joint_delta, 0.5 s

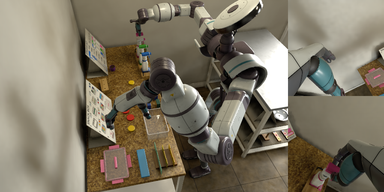R joints 123 105 -113 108 -132 95 -87, 392 -804 287, 0 1 -100, -3 -100 -1, 23, tips 22 38 153, 33 81 154, 9 81 154. L joints 92 50 -25 90 60 -115 18, 662 447 703, 0 0 -100, -100 0 0, 119, tips 21 14 152, 30 -130 154, 6 -130 154. Torso joints 561. Base. Camera 703 980 1398, -12 -67 -73, -98 21 -3

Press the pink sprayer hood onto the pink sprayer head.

R470497479491485455534485t504534486i498482494m499484493 L505501496499503500501500t500500500 T498 B500500500
